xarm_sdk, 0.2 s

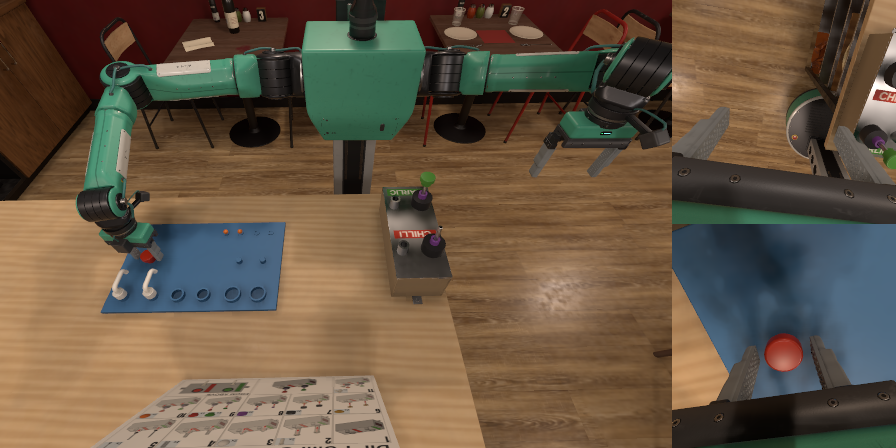R 527 -588 33, 0 0 -100, 8 100 0, 53. L 501 399 317, 0 0 -100, 0 -100 0, 110. Base. Camera 987 -64 758, -62 -1 -79, -1 100 -1
right.set_servo_cartesian([527.2, -588.2, 33.5, -179.9, -0.1, 175.2])
right.set_gripper_position(413)
left.set_servo_cartesian([501.2, 399.3, 317.4, -179.9, 0.1, 0.1])
left.set_gripper_position(850)
base.move(0.0, 0.0, 0.0)

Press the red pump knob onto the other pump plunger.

right.set_servo_cartesian([527.3, -588.1, 33.4, -179.9, 0.0, 175.2])
right.set_gripper_position(104)
left.set_servo_cartesian([501.4, 399.2, 317.4, -180.0, 0.1, 0.1])
base.move(0.2, 0.0, 0.0)
